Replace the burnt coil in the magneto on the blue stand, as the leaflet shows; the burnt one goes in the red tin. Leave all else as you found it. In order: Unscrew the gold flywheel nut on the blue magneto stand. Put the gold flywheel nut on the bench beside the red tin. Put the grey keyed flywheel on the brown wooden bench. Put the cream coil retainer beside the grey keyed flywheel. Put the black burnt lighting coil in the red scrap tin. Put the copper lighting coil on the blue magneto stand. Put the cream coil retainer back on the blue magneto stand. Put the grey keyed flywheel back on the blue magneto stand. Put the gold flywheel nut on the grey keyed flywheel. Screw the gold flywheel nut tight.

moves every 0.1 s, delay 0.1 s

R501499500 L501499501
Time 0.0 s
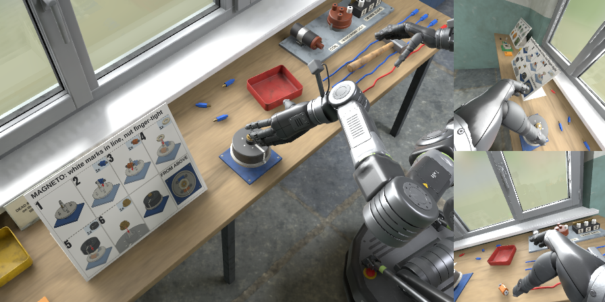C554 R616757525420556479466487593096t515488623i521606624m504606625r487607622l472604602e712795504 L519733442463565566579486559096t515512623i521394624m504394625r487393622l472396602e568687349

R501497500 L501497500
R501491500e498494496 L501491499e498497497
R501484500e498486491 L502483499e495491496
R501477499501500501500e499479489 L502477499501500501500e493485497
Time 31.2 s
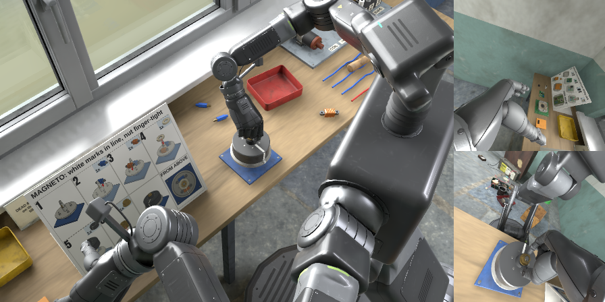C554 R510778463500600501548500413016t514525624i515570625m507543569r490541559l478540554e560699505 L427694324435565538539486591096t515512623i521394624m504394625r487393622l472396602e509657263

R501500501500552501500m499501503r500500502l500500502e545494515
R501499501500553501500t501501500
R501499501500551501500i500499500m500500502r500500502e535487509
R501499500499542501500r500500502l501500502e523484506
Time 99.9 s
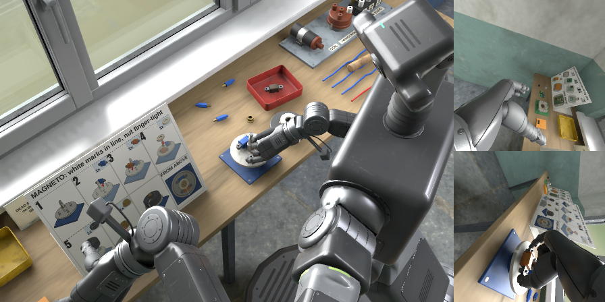C554 R516794457461581544424498435043t514507624i515585625m506545563r490543556l478542551e627759441 L428694324435565538539486591096t515512623i521394624m504394625r487393622l472396602e509657263

Ri500505500r500498506l500499504
Rm500500506r500499504l501498506
Rm500500506r500497504
Rr500499505l500500502
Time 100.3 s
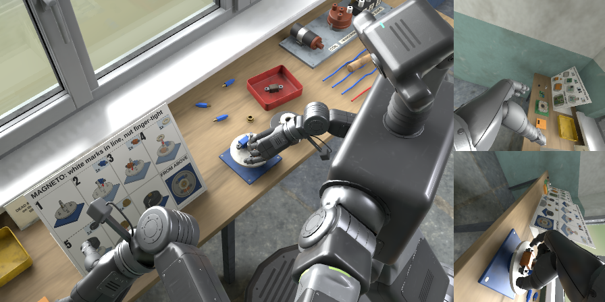C554 R516794457461581544424498435051t514502624i515592625m506544569r490541561l478541555e627759441 L428694324435565538539486591096t515512623i521394624m504394625r487393622l472396602e509657263

R500498501l500500502
R500489501m500500501
R500478501
R499464501r500500501e494502502
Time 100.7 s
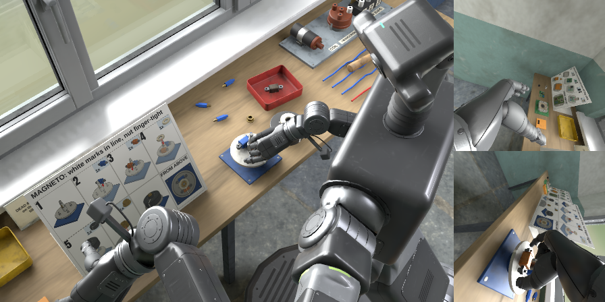C554 R516792457461581544424498435051t514502624i515592625m506544574r490540565l478540559e627759441 L428694324435565538539486591096t515512623i521394624m504394625r487393622l472396602e509657263

R501457503500501500500l501499500e492503503
R510462512502505501500e502499499
R521474522504509502500e517494493
R529489530507513504500
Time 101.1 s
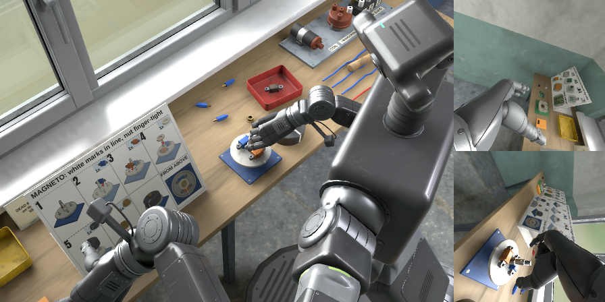C554 R518776459461580546422498437051t514502624i515592625m506544574r490540566l479539559e625759442 L428694324435565538539486591096t515512623i521394624m504394625r487393622l472396602e509657263

R533501534508515504500
R534506535509516504500
R533508535509516503500
R530516531508514502500e519486468
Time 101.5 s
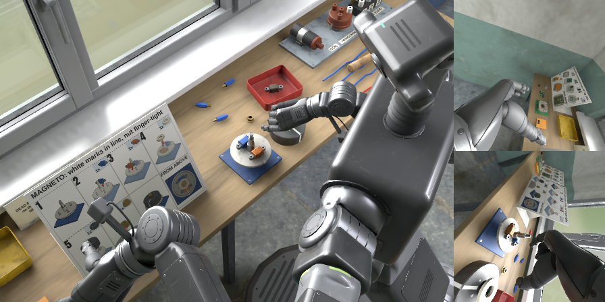C554 R531774472468572561411499454051t514502624i515592625m506544574r490540566l479539559e639752434 L428694324434565538539486591096t515512623i521394624m504394625r487393622l472396602e509657263

R524523526507511502500e511490471
R514523516504507501500e505495482
R506520507502503500500e503497495
R501512502e502498500
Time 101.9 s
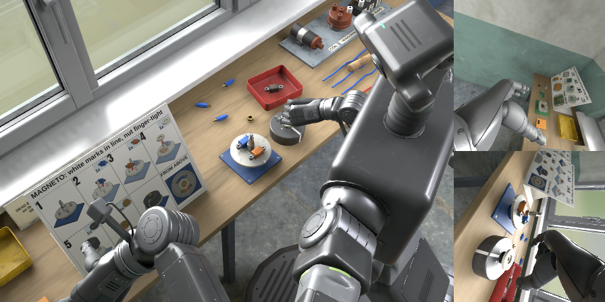C554 R542781483477565572405500469051t514502624i515592625m506544574r490540566l479539559e644748424 L428694324435565538539486591096t515512623i521394624m504394625r487393622l472396602e509657263

hold
hold
hold
hold
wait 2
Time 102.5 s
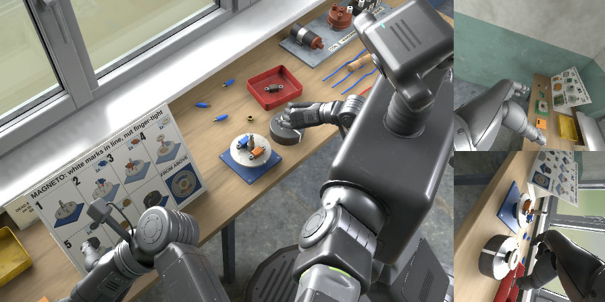C554 R543784483477565573405500470051t514502624i515592625m506544574r490540566l479539559e645748424 L428694324435565538539486591096t515512623i521394624m504394625r487393622l472396602e509657263

R498505504t500505500i500495500
R497509507
R497512509i500495500
R497513509i500498500
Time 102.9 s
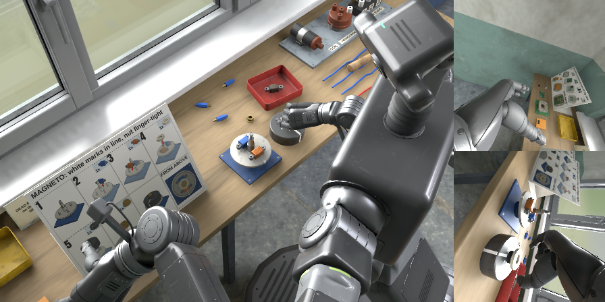C554 R542787485477565573405501470045t515506624i515588625m506544574r490540566l479539559e644748425 L428694324435565538539486591096t515512623i521394624m504394625r487393622l472396602e509657263

R498512506t501506500i501494500m500500499r500500499
R499510503t501500500i500499500m500500501r500501500
R500509501t500505500i500494500m500500499r500500499
R499507501t500499500i500501500m500500501r499500500
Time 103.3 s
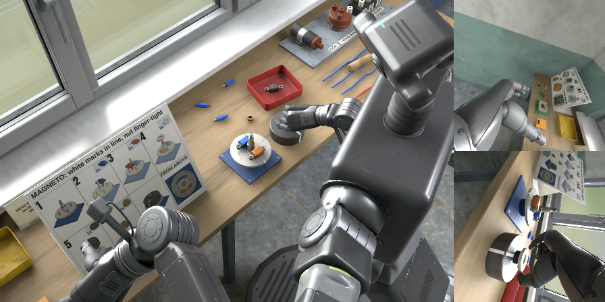C554 R541792487477565573405500470040t515509624i515584625m506544574r490540566l479539559e643749427 L428694324435565538539486591096t515512623i521394624m504394625r487393622l472396602e509657263

R499504501
Ri500503500r500500501
R500500501
hold
Rt500503500i500497500
Rt500505500i500495500
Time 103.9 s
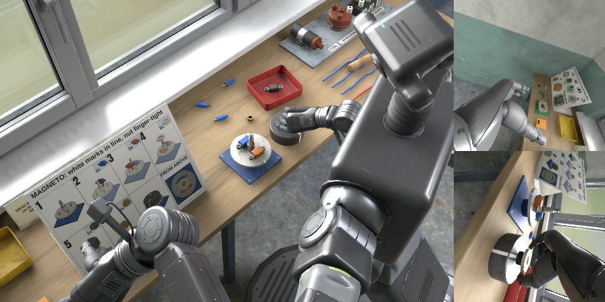C554 R541793487477565573405500470040t515509624i515585625m506544574r490540566l479539559e643750427 L428694324435565538539486591096t515512623i521394624m504394625r487393622l472396602e509657263

hold
Rt500504500i500495500
Rt500503500i500495500
Rt500503500i500495500
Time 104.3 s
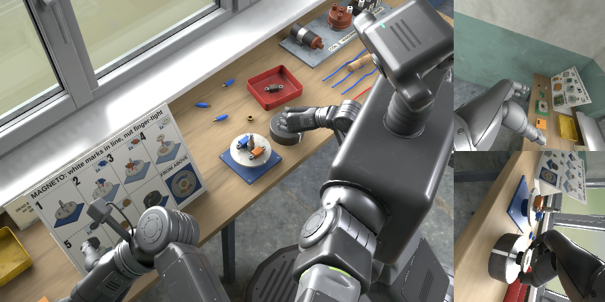C554 R541793487477565573405500470032t515514624i515579625m506544574r490540566l479539559e643750427 L428694324435565538539486591096t515512623i521394624m504394625r487393622l472396602e509657263

Rt500499500i500499500
Rt500504499i500495499m500500499r500500499
Rt501510499i501491499m500500497r500500497l500501498
Rt501514498i501488498l501500497
Rm500500497r500500497l501500497
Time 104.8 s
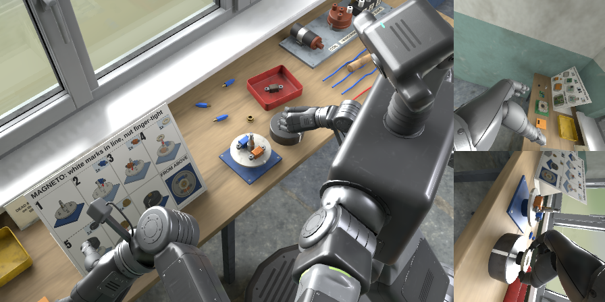C554 R541793487477565573405500470030t515515624i515576625m506544573r490540565l479539558e643750427 L428694324435565538539486591096t515512623i521394624m504394625r487393622l472396602e509657263

Rt500514498i501486498m500500497r500500497l501500497
Rm500500497r500500497
Rm500500497r500500497l500500498
Rm500500497r500500497l500500498
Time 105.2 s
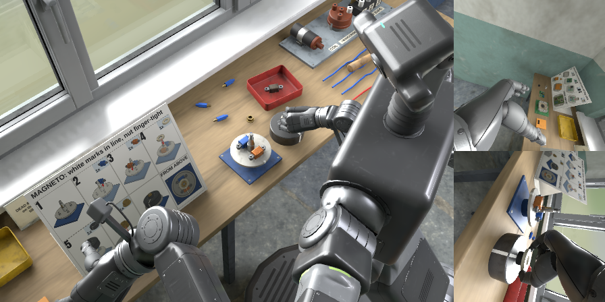C554 R541793487477565573405500470029t515516624i515576625m506544569r490540561l479539555e643750427 L428694324435565538539486591096t515512623i521394624m504394625r487393622l472396602e509657263

R500499501
R500494501m500500497r500501498l500501498
R499486501
R497477499500499500500m500500497r499501498
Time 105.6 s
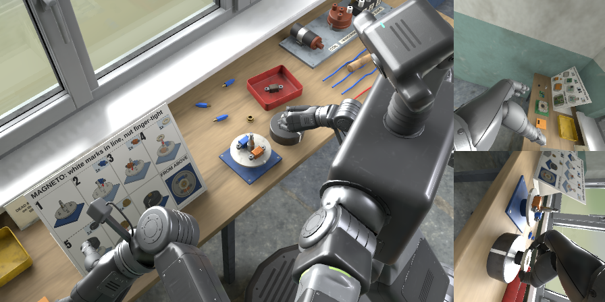C554 R541791487477565573405500470029t515516624i515576625m506544565r491540558l479540552e643749427 L428694324435565538539486591096t515512623i521394624m504394625r487393622l472396602e509657263

R492471494500497500500
R482472485500494500500m500501498r499501499l500501499
R472476477500491500500
R466481474499489500500e480514509
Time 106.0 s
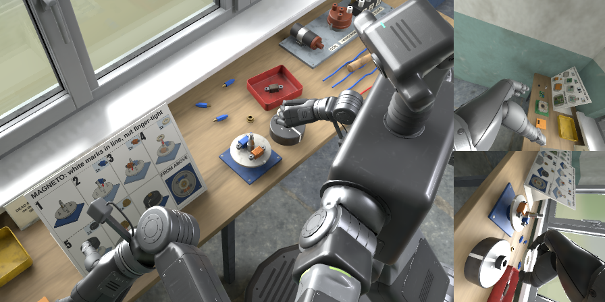C554 R536780482473565571407501464029t515516624i515576625m506544563r490541557l478541551e643750429 L428694324434565538539486591096t515512623i521394624m504394625r487393622l472396602e509657263

R464483472499488500500r500502499l500501500
R465484472500488500500
R466485472500489500500
R470491475499490500500
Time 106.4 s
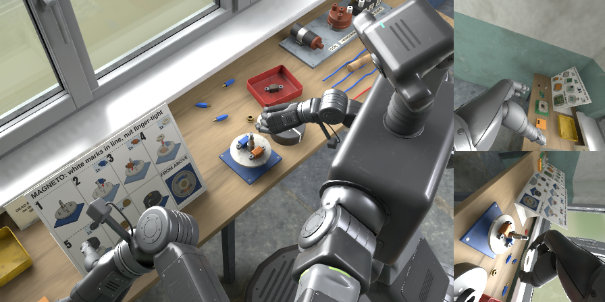C554 R520773469461565566414501449030t515516624i515576625m506545562r490543556l478542551e633756434 L428694324435565538539486591096t515512623i521394624m504394625r487393622l472396602e509657263

R474498479499491500500
R485507489
R495512497e500500496
R500510500e503499495
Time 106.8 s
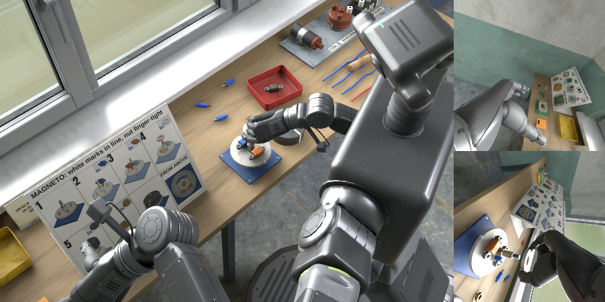C554 R511773462455565561419501441030t515516624i515576625m506545562r490543556l478542551e624760437 L428694324435565538539486591096t515512623i521394624m504394625r487393622l472396602e509657263

Re502500498
R500500502
hold
hold
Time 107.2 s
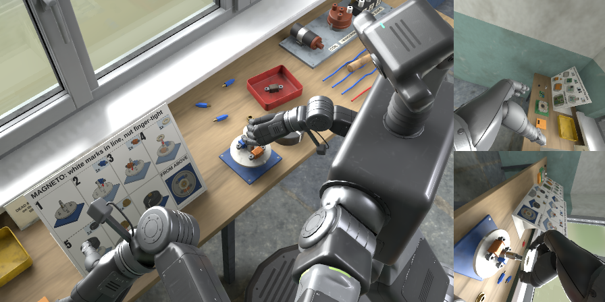C554 R511775462455565561419500441030t515516624i515576625m506545562r490543556l478542551e624760436 L428694324434565538539486591096t515512623i521394624m504394625r487393622l472396602e509657263

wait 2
R499501501
R499503501
R499504500
R499505500
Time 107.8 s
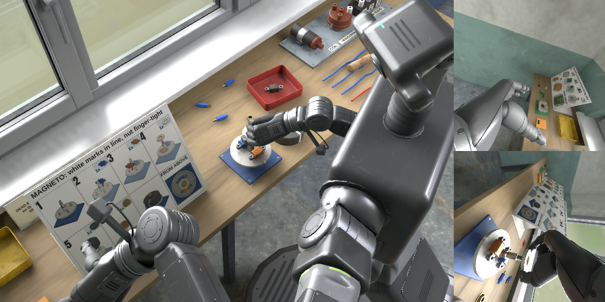C554 R511776462455565561419500441030t515516624i515576625m506545562r490543556l478542551e624760436 L428694324435565538539486591096t515512623i521394624m504394625r487393622l472396602e509657263

R499506501
R500505502
R500505501
R500505501
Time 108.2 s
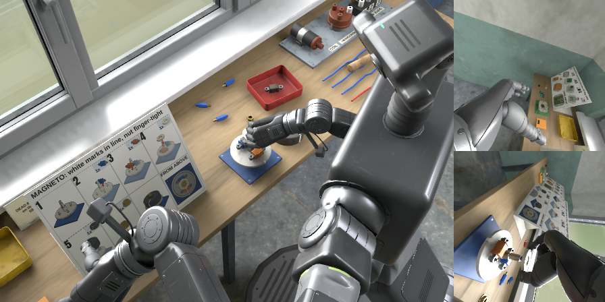C554 R511778462455565561419500441030t515516624i515576625m506545562r490543556l478542551e625760436 L428694324435565538539486591096t515512623i521394624m504394625r487393622l472396602e509657263

R500506501
R500506501
R500505501
R499505501
